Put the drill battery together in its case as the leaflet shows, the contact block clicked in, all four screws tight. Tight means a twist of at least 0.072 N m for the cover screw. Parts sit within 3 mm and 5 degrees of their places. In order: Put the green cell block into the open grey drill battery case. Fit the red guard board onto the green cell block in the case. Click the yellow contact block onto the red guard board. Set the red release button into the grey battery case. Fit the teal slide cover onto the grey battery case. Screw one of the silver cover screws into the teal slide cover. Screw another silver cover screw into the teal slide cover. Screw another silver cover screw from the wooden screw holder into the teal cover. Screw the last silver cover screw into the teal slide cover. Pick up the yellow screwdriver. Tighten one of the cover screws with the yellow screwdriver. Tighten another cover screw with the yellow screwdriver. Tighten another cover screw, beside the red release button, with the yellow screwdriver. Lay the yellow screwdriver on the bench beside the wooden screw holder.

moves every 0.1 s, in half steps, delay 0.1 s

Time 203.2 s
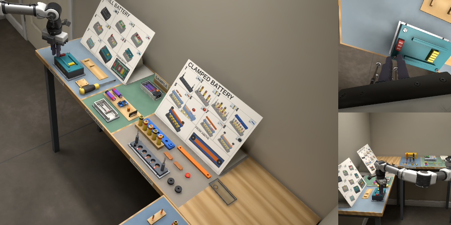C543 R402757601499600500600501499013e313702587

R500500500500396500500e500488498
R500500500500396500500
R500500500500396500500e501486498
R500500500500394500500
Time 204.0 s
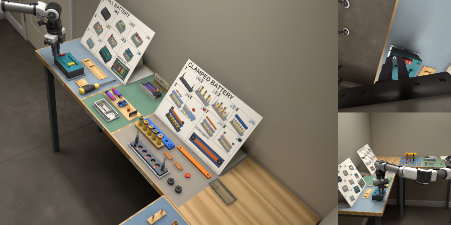C543 R402757601499600500512500599013e313697586

R500498500500396500500e501480496
R500500500500396500500
R500500500500396500500e503480495
R500500500500396500500
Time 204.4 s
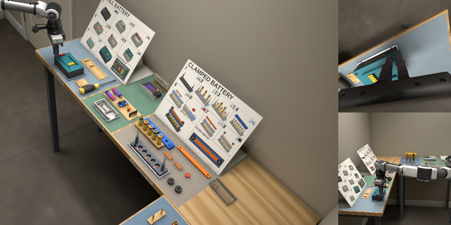C543 R402757601499600500439499579013e313693585

R500500500500396500500e503482495
R500500500500396500500
R500500500500396500500e502478493
R500500500500396500500
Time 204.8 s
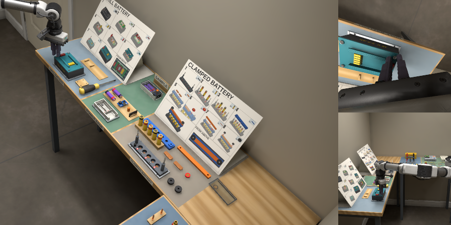C543 R402758601498600500401498513013e314689584

R500500500500400500500
R500510500500422500500e497514505
R500518500500448498500
R500514500500474500500
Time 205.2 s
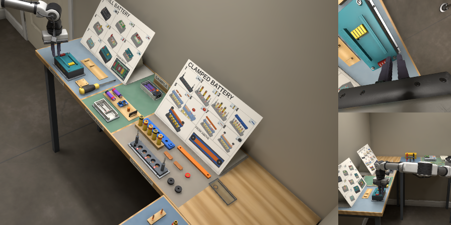C543 R402759601499600500413499451013e313690584

hold
R500500500500500500500
R500500500500500500487
R500500500
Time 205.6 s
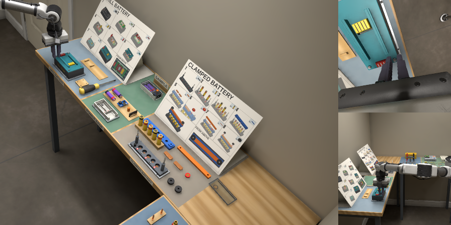C543 R402760601499600500417499444013e314690584

hold
hold
R500500500500508500500
R500500500500548498500
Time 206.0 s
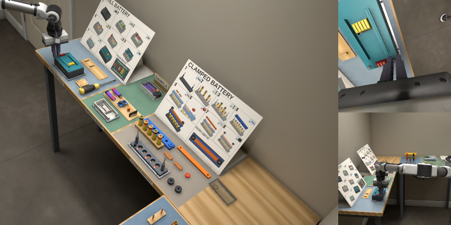C543 R402760601498600500416499446008e314690584

R500500500500588498500e497518505
R500500500500606500500
R500500500500610500500e499518504
R500500502500612500500
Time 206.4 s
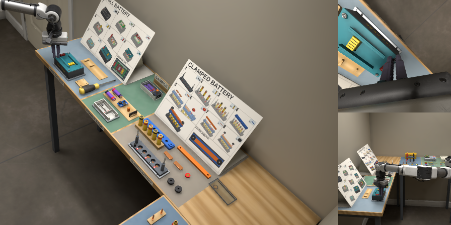C543 R402760601499600500400499505008e313694585

R500500502500612500500e501516504
R500500500500610500500
R500500500500610500500e499514502
R500500500500610500500
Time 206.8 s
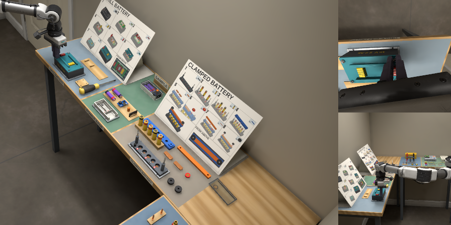C543 R402760601499600500437499577008e313698586

R500500500500612498500e499512502
R500500500500612498500
R500500500500610500500e500512502
R500500500500610500500
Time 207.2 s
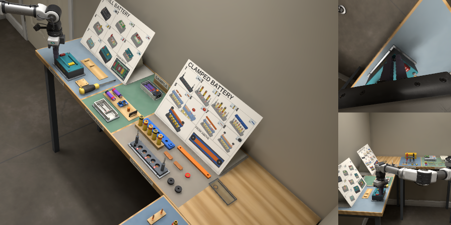C543 R402760601499600500514500599008e312701587

R500500500500612500500e500510502
R500500500500612500500
R500500500500612500500e502508501
R500500500500612500500
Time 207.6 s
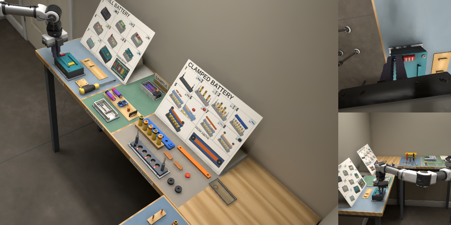C543 R402760601499600500588501547008e312703587

R500500500500610500500e502510501
R500500500500610500500e498506500
R500500500500612500500
R500500500500612500500e498508500
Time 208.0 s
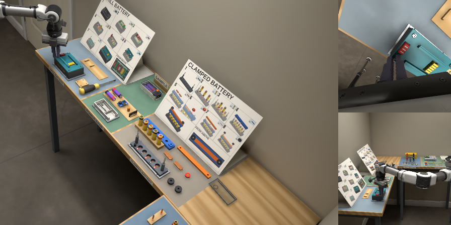C543 R402760601499600500594501467008e313706587

R500502500500612500500
R500502500500610500500e498508500
R500502500500602500500
R500502500500566500500
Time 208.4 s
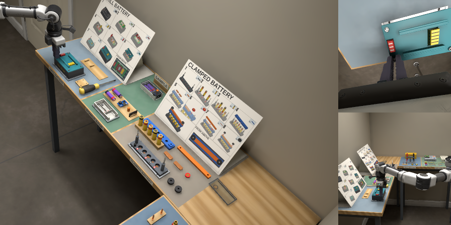C543 R402760601499600500549501413008e313707588

Re500498500
R500502500500504500500
hold
R500502500500500500510
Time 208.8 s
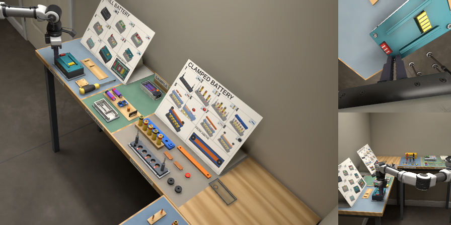C543 R402760601499600500531501405008e313707588

R500502500500500500505
hold
hold
hold
hold
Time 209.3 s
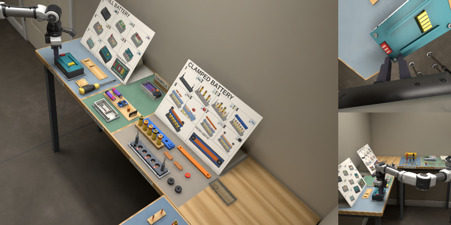C543 R402760601499600500531501405015e313707588

R500500500500496500500
R500490500500484500500
R500482500500464500500
R500486500500434500500e500484498
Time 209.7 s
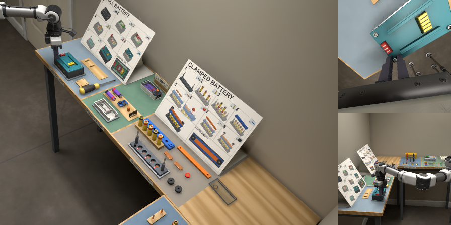C543 R402759601499600500539501408013e313706588

R500496500500410500500e498490499
R500500500500398500500e498490499
R500500500500396500500
R500498500500396500500e498490499
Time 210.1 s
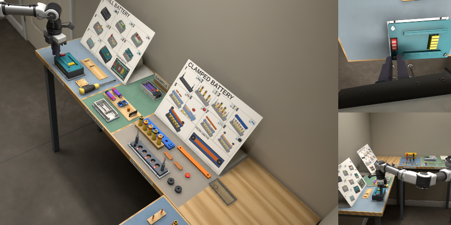C543 R402758601499600500588501452013e313704587

R500500500500396500500
R500500500500396500500e504490499
R500502500500396500500
R500500500500396500500e500486498
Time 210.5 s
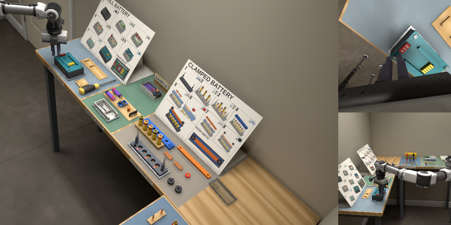C543 R402758601499600500596501528013e312702587

R500500500498396500500
R500498500500394500500e501486498
R500500500500394500500
R500500500500396500500e501484498
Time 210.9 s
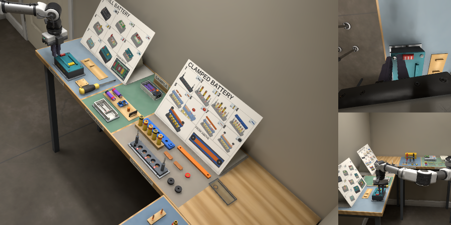C543 R402758601499600500548500588013e312700587

R500500500500396500500
R500500500500396500500e501486498
R500502500498396500500
R500500500500396500500e505482497
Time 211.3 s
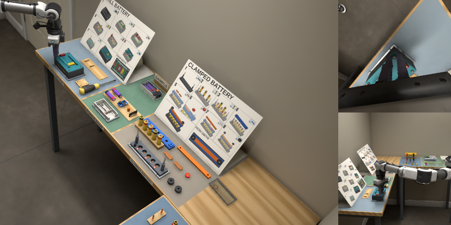C543 R402758601499600500473499596013e313697586

R500498500500396500500
R500498500500396500500e503480495
R500500500500396500500
R500500500500396500500e503480495
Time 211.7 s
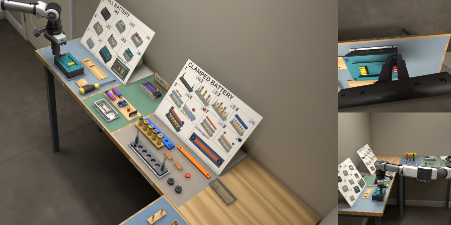C543 R402757601499600500409499541013e313693585

R500500500500396500500
R500500500500396500500e505480495
R500504500498400500500
R500510500500422500500
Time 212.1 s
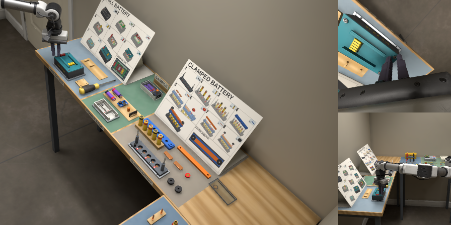C543 R402758601499600500406499466013e314689584

R500516500500450500500e501494498
R500514500500476500500
R500504500500492500500
hold
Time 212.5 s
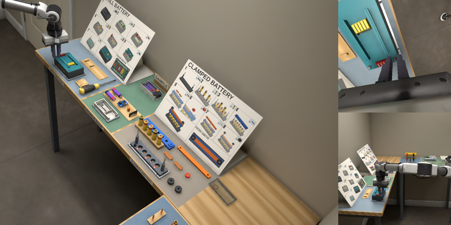C543 R402760601499600500417499445013e314688584

R500502500500500500487
hold
hold
hold
hold
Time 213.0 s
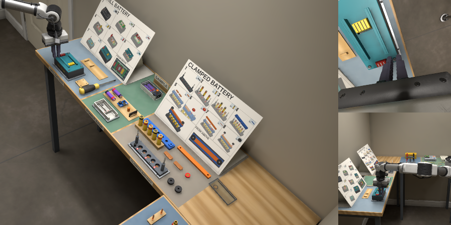C543 R402760601499600500417499444008e314688584

hold
R500502500500508500500
R500502500500546500500
R500502500500588500500e495518505
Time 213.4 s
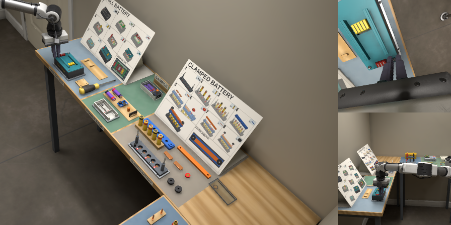C543 R402760601499600500410499457008e314689584

R500502500500608500500
R500502500500612500500e495520505
R500502500500612500500
R500502500500612500500e497518505
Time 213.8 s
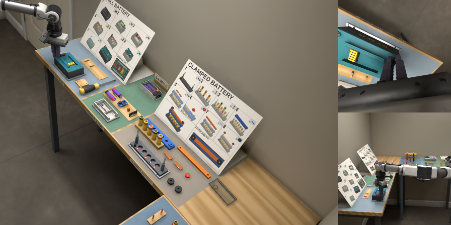C543 R402760601499600500411499546008e313694585

R500502500500610500500
R500502500500610500500e497516503
R500502500500612500500
R500502500500612500500e499514502
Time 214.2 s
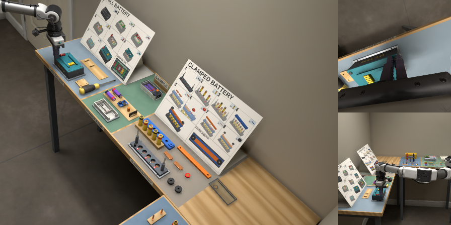C543 R402760601499600500464499593008e313698586

R500502500500610500500
R500502500500610500500e499514502
R500502500500612500500
R500502500500612500500e499512502
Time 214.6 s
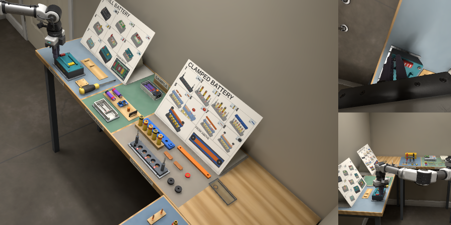C543 R402760601499600500544500590008e313701587

R500502502500612500500
R500502502500610500500e502508501
R500502500500610500500
R500502500500612500500e502508501
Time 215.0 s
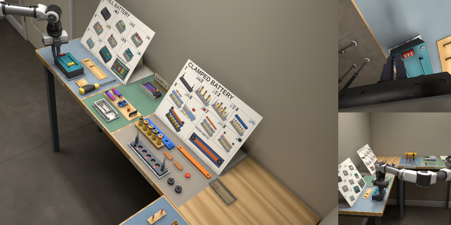C543 R402760601499600500596501528008e313703587

R500502500500612500500
R500502502500612500500e502510501
R500502502500610500500
R500502500500610500500e498506500
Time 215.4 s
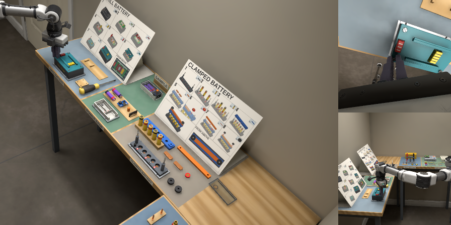C543 R402760601499600500585501448008e313705587

R500502500500612500500
R500502500500604500500e498508500
R500502502500566500500
hold
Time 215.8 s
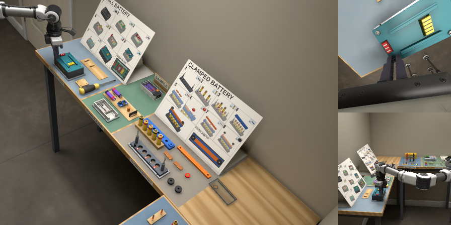C543 R402760601499600500533501406008e313706588

R500502500500504500500
hold
R500502500500500500510
R500502500500500500505
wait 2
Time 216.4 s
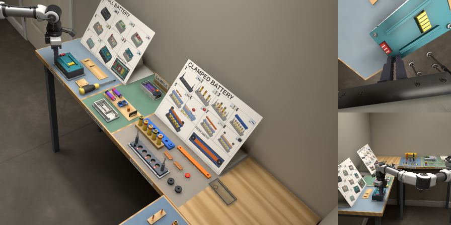C543 R402760601499600500531501405010e313707588

R500498502
R502480500
R505462495
R521462470e520476497
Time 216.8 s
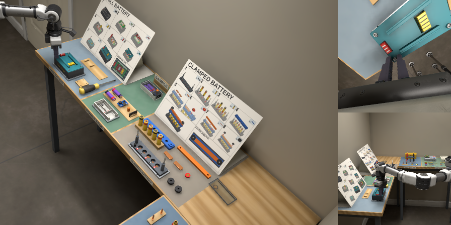C543 R402756600499600500531501405013e313705587

R538478447501498498500e528482497
R545494443511494487500e512494499
R544504452520490474533e490500501
R541506459523486469500
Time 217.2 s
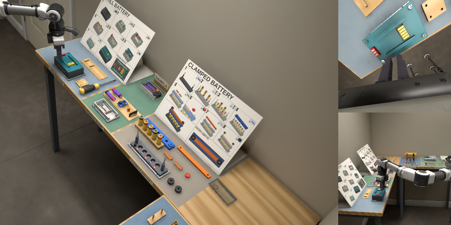C543 R411754590508599509535505407013e315703587

R542508461525484467500
R543508458524486465500
R541506459522488466500
R541504459520488464500
